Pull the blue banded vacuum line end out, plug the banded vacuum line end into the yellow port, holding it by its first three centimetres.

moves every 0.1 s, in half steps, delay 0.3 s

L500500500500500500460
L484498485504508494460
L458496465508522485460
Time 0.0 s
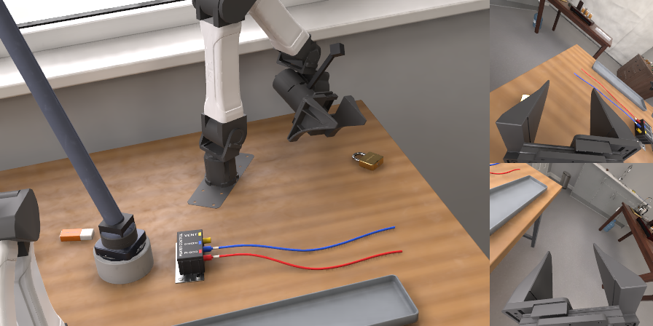C533 R465702418590535526543442431075 L530704588548535419422475443075

L431494440516536472468
L411492421519550462500
L399496411524560453500
L397504410526564448500
L397510412528566447500
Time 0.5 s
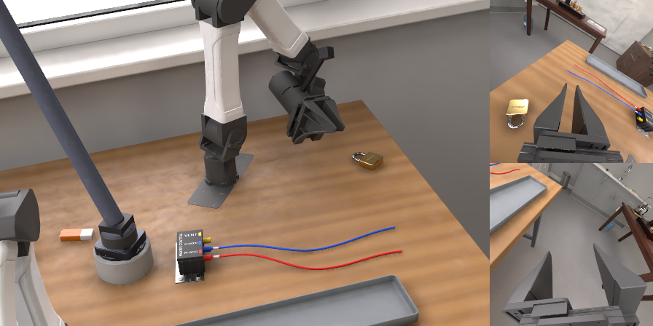C533 R465702418590535526543442431075 L520703578537535414409493459016

L401516415528566447500
L409520422528566447500
L409522426529568446500
L414524433529566446500
L419528437528564447500
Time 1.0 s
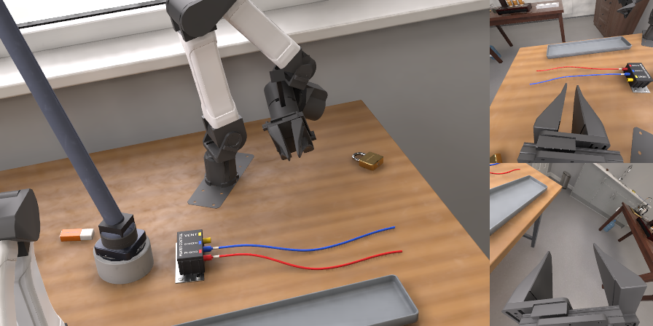C533 R465702418590535526543442431075 L497705558506545411408537512016

L427532440526564448500
L431534440528566447500
L441534446525562450500
L452530456521554456500
L464522466516544464500
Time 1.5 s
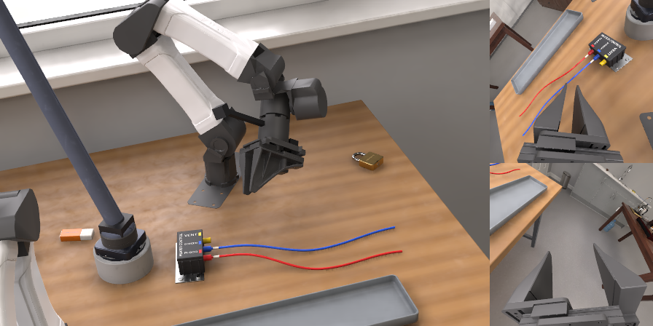C533 R465702418590535526543442431075 L479711542485566426452561564016

L474518475513534472500
L485512483509522482500
L493506490505510491500
hold
hold
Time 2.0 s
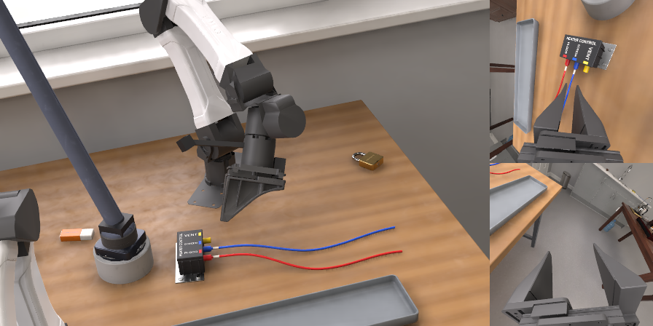C533 R465702418590535527543442431075 L471717535483579442494558581016

L501500497
L497510495
L493522490
L489534487500500496500
L488538484499502494500
L489538481497502495500
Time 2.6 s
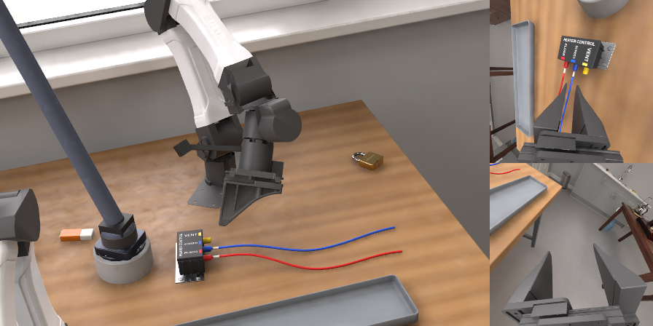C533 R465702418590535526543442431075 L470718534483580442496558581016

L491534482497502495500
L495528485
L497520488
L499512494499500498500
hold
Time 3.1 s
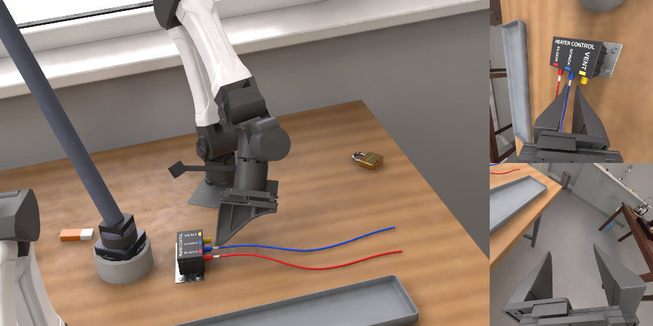C533 R465702418590535526543442431075 L468726530486579441499559580016

hold
hold
L496496497500500500500
L495490494
L497490495497500499500
L500492496497500499500
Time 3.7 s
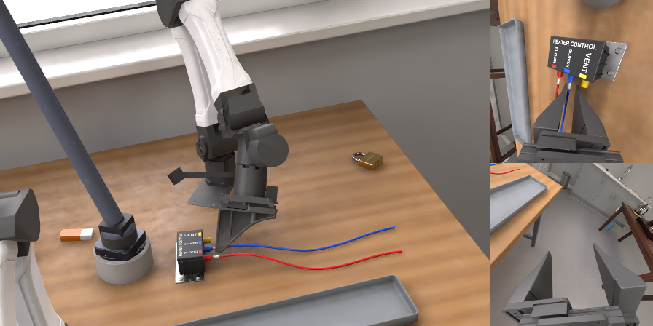C533 R465702418590535526543442431075 L467727529486579441500560580016

hold
hold
L501496497500500500484
hold
hold
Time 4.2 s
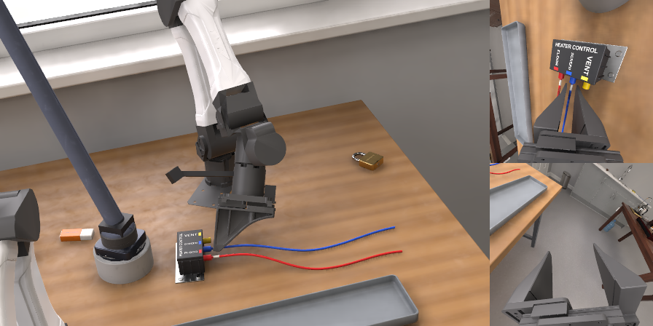C533 R465702418590535526543442431075 L467726528486579440500560580016

hold
L501498497
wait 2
L530498488497492488500
L560498478496482478500
L592494469492474466500
L615490462491468458500
L594490474491476469500
L561490488492488484500
L543492493496498495500
